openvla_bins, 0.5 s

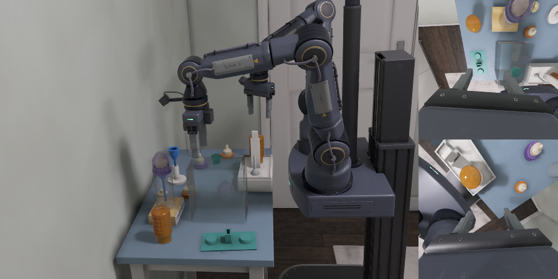R 192 -102 1678, 6 93 37, -75 -21 63, 70. L -27 23 1250, 8 92 38, 25 -39 89, 71. Base. Camera 1571, -7 -92 -38

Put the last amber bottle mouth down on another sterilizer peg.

147 72 194 129 146 134 163 63 191 135 130 152 138 165 128 128 128
